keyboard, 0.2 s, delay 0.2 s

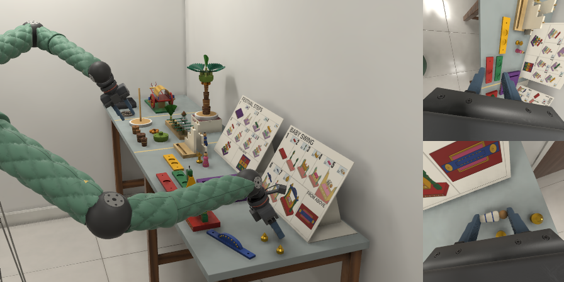R 215 835 1480, 49 87 11, 22 0 -97, 58. L -349 594 2007, 45 88 15, 87 -47 15, 38. Base. Camera 867, 0 33 94, 100 0 0

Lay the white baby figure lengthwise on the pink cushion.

R> a18 r40 w11 q1 x6
